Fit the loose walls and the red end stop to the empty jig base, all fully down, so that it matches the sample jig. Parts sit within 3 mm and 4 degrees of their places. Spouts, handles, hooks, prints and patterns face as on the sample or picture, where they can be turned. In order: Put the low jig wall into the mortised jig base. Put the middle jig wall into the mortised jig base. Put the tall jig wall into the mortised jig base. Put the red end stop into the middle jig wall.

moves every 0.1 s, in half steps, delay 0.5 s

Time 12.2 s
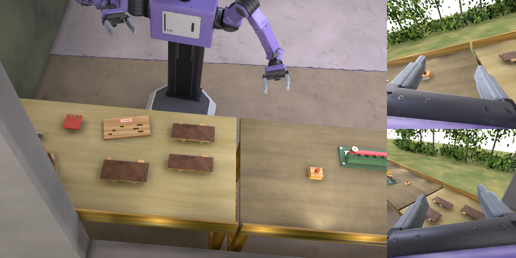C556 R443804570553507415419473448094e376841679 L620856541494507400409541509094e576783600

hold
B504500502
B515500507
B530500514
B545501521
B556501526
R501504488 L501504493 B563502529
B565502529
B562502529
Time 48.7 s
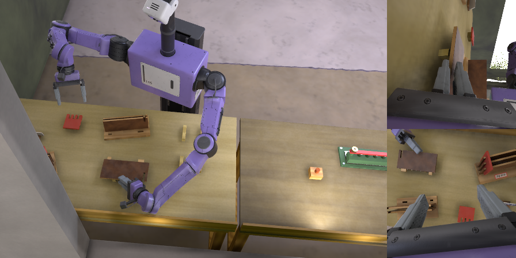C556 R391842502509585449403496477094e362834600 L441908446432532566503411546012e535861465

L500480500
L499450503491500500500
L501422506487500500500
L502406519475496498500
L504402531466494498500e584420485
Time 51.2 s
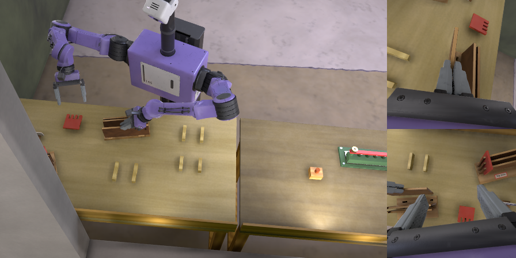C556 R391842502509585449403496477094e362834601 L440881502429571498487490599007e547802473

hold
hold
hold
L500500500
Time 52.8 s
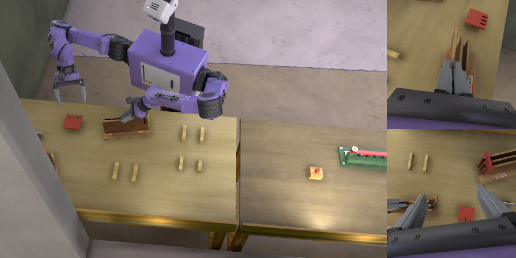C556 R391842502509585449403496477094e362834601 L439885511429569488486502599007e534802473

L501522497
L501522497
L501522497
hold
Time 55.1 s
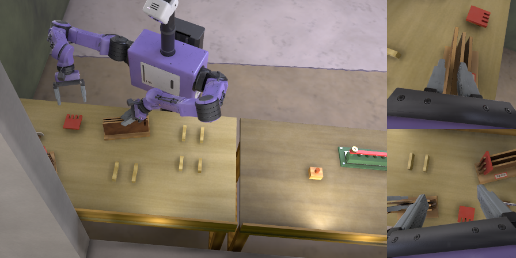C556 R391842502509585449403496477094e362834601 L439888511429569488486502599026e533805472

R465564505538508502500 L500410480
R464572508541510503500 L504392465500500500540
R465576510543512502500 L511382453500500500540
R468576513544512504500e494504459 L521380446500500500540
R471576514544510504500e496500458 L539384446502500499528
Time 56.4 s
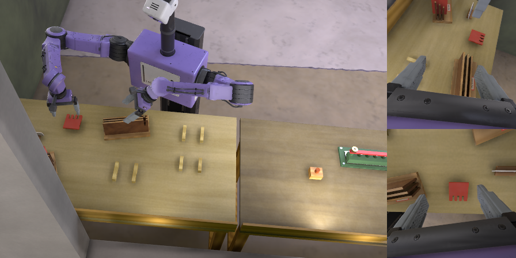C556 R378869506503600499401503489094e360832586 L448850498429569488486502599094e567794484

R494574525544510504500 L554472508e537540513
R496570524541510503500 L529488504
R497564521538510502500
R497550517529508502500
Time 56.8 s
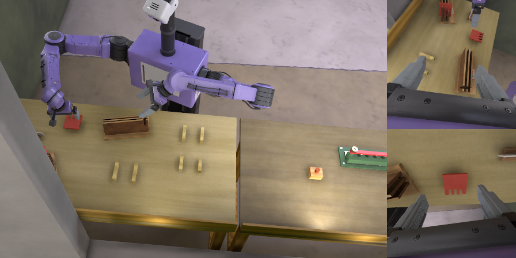C556 R375884510502596527400503497094e360833576 L468834495428568488486502599094e592806491

R499534512519504502500
R499516507510502502500 L500500500
hold
hold
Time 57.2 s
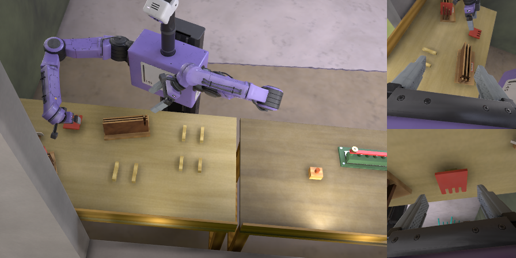C556 R374895513503588548400502503094e361834569 L477828497428568488486502599094e597812493

hold
R500504500
R501512502
R502522504499502498500
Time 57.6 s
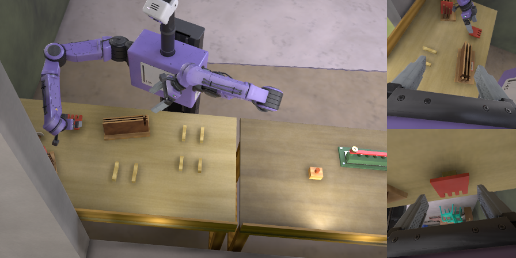C556 R374902516504580560400500506094e363836563 L477828497429569488486502599094e597812492

R501530506
R499534507
R500532509
R502530508498500501500
R502526508
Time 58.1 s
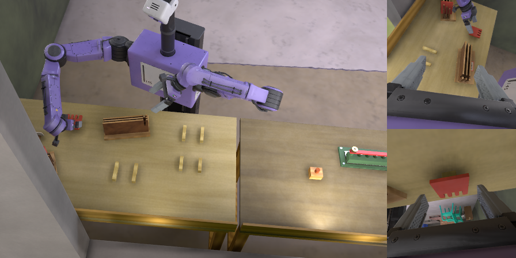C556 R374903516504580560400500506094e363837563 L477828496429569488486502599094e597812492

R502520508
R501514506
hold
R500504500
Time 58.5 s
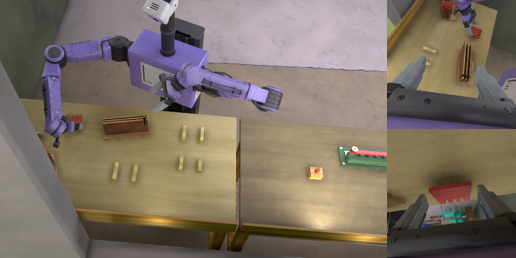C556 R374908517505580560400501507094e362840564 L477828496429569488486502599094e597812492

hold
R500500500500500500460
R500500500500500500460
R500500500500500500460
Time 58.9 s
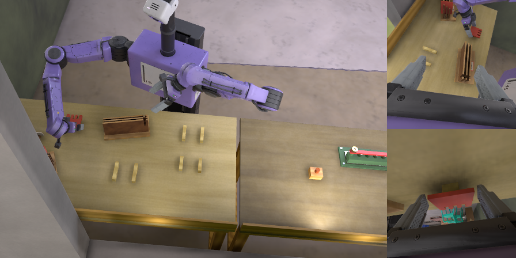C556 R374912518505580560400500507094e362841565 L477828497429569488486502599094e597812492

R500500500500500500490
R500500500500500500490
R500500500500500500490
hold
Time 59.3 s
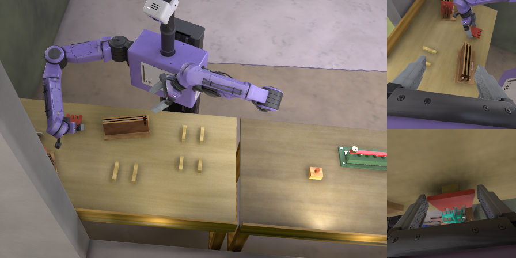C556 R374912518505580560400500507094e362841565 L477828496429569488486502599094e597812492

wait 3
R503490501499498498500
R506474499496494495500
R514448498490488489500
R523424498486484484500
R532412498481478478500
R541410498477474475500
R549416497476472473500
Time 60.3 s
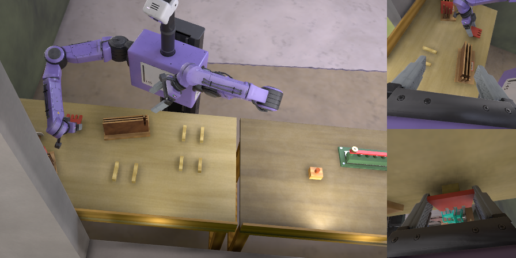C556 R374911518505581559400501506077e362841565 L477828496429569488486502599094e597812492

R556422496476472473500
R562428495476472473500
R566432495476472472500
R569438496476472472500
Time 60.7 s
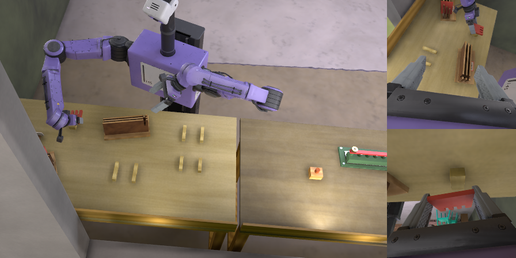C556 R379897518507586551401512494077e361835571 L477828496429569488486502599094e597812492

R572442497476472472500e498508514
R574448498476470472500e497510512
R577454499476470472500e498508510
R580460500476472472500
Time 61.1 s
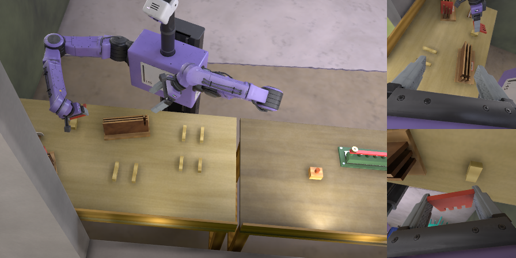C556 R389885517513591540407525474077e360833576 L477828496429569488486502599094e597812492

R580462500476472472500
R578466501476472472500
R576470502476472472500
R576474502476472472500
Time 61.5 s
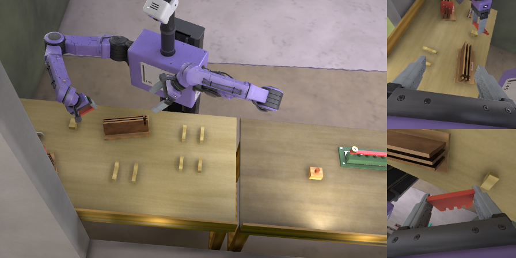C556 R402875517522593529418534454077e360833579 L477828497429569488486502599094e597811492

R576476502474472473500
R576478502475472470500
R574482503475472470500
R572486504475472470500
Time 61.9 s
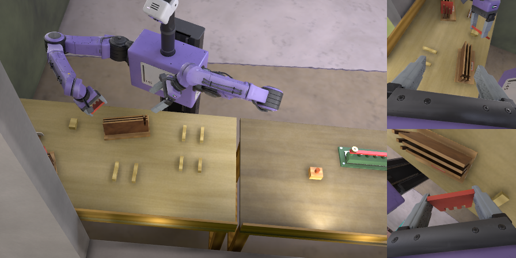C556 R415869517533592520433538436077e360834579 L477828496429569488486502599094e597812492

R571488504474472473500
R571492504474472473500
R571494504476472472500
R569498505476472472500
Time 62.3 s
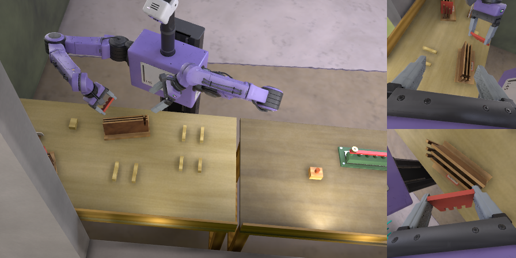C556 R428865517545588514451537421077e360835580 L477828496429569488486502599094e597812492

R566500504476472472500
R564504505476472472500
R562506506476470472500
R562510504474470473500
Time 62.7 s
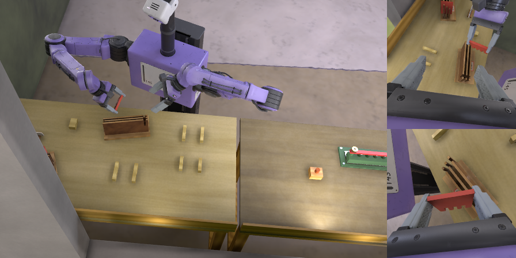C556 R439864518555583509469531410077e360836579 L477828497429569488486502599094e597812492

R559514503474472473500e504532480
R559520503476474473500
R557524504480476476500
R546524503485482483500
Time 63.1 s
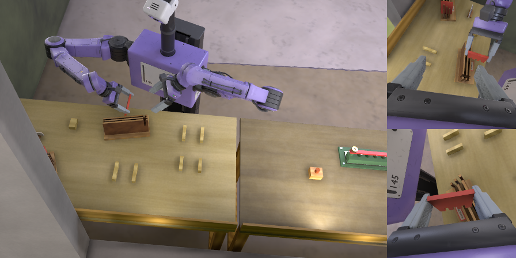C556 R451864519568573509492519402077e360839577 L477828497429569488486502599094e597812492

R533522500490490489500
R517514499
hold
hold
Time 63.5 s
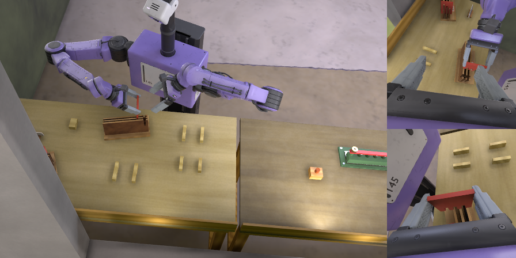C556 R462867520577563511510505401077e360844572 L477828496429569488486502599094e597812493

R498500501500500500500
hold
hold
R500502500
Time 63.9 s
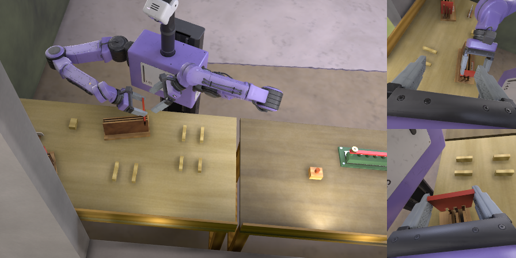C556 R466870520579560512515500401077e361847570 L477828496429569488486502599094e596812492

R500506500
R498514501
R498522501
R498530501
R500536500
R500538500
R501540502
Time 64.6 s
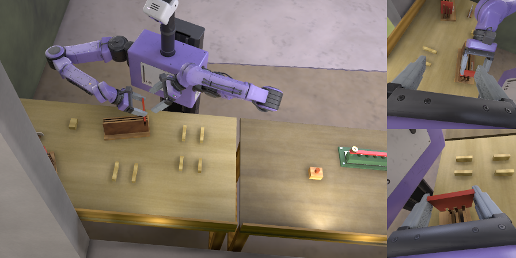C556 R466871520579560512515500401077e361847570 L477828496429569488486502599094e596812492

R501536502
R501534502
R500530500
R500530500
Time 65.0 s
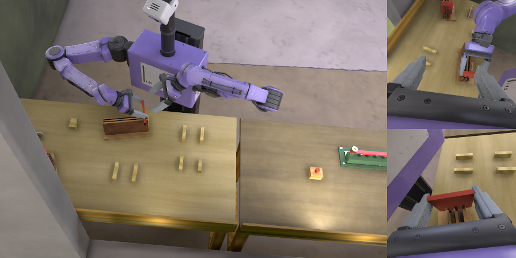C556 R465876520579560512515500401077e361849571 L477828497429569488486502599094e596812492

R500528500
R500528500
R500526500
R500526500
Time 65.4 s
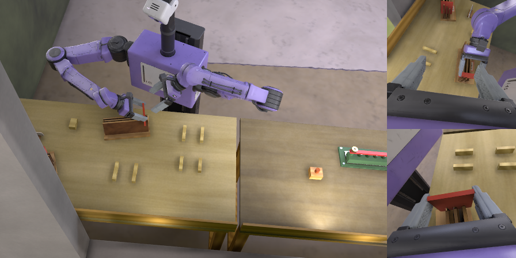C556 R466882520579560512515500401077e361850572 L477828496429569488486502599094e596812492

R500524500
R500522500
R500522500
R500520500
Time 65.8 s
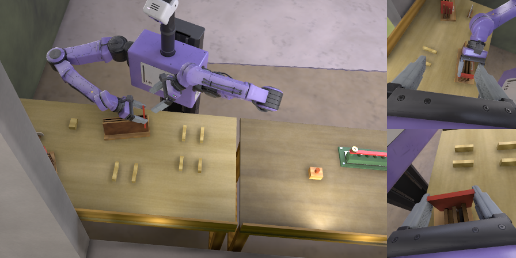C556 R465886520579560512515500401077e361852572 L477828497429569488486502599094e596812492

R500520500
R500522500
R500514500
R500506500
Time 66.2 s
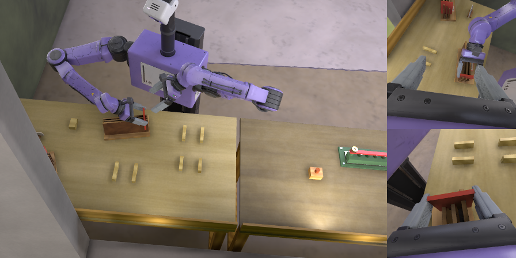C556 R465890520579560512515500401077e361853572 L477828497429569488486502599094e596812492

R500504500
hold
hold
hold
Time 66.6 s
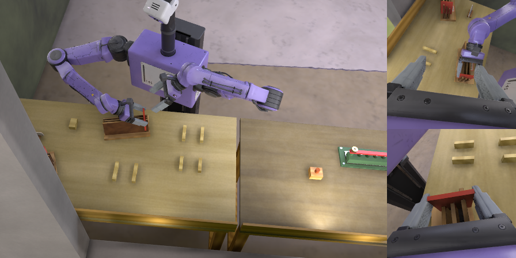C556 R465890520580559512515500401077e361853572 L477828497429569488486502599094e597812492

hold
R500502500
R500502500500500500518
hold
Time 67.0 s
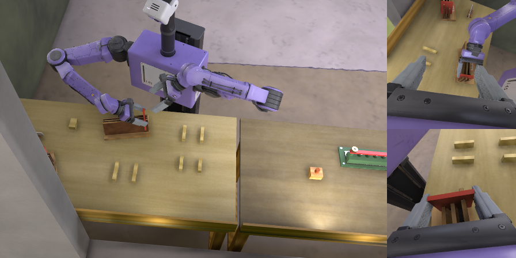C556 R465890520580559512515500401077e361853572 L477828497429569488486502599094e596812492

R500500500
hold
hold
hold
hold
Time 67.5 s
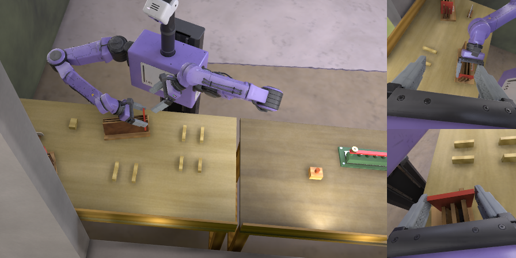C556 R465891520580559512514501401094e361853572 L477828497429569488486502599094e596812492

R496494500
R490484498
R480464494
R470448492
R461432492
R458424495
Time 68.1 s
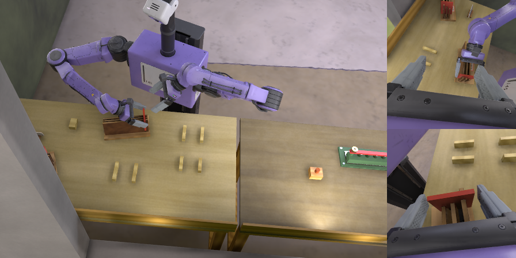C556 R465890520580559512515500401094e361853572 L477828496429569488486502599094e596812492

R456420496
R454420497
R454426495
R453434493
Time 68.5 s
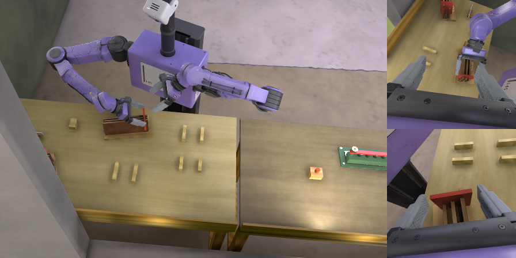C556 R462884519579560512514500401094e361850574 L477828496429569488486502599094e596812492

R462450494
R473468495
R488484499
R496494500
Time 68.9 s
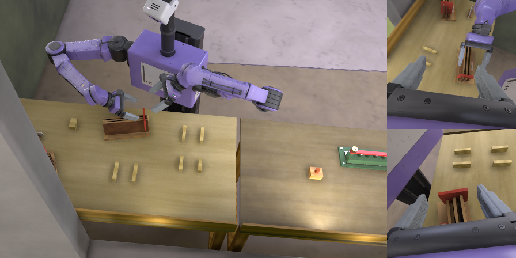C556 R454871518579560512514500401094e360845579 L477828497429569488486502599094e596812492

hold
hold
hold
hold
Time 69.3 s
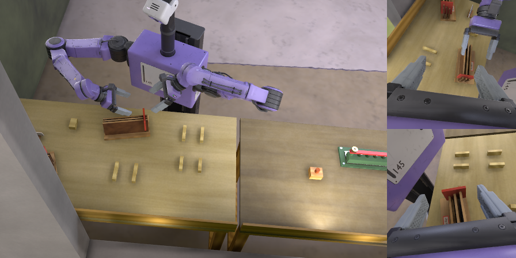C556 R448862517580559512514500401094e360843581 L477828497429569488486502599094e596812492

hold
hold
hold
hold
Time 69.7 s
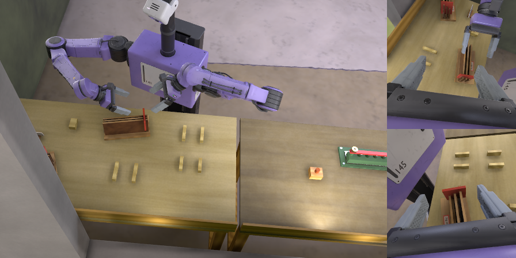C556 R448862517580559512514500401094e360842581 L477828496429569488486502599094e596812492

hold
hold
hold
hold
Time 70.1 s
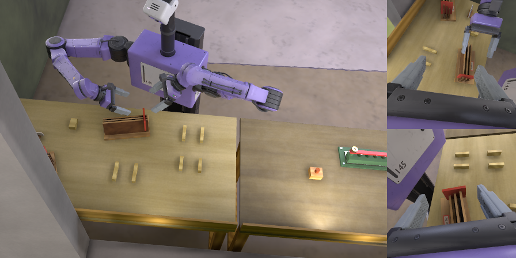C556 R448862517580559512514500401094e360842581 L477828496429569488486502599094e596812492

hold
hold
hold
hold
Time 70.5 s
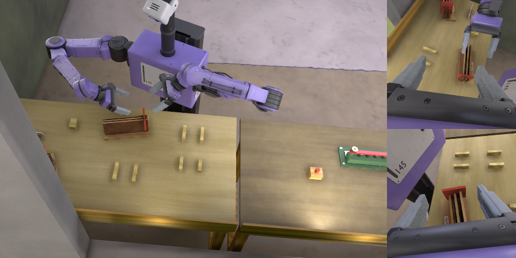C556 R448862517580559512514500401094e360842581 L477828496429569488486502599094e596812492

done
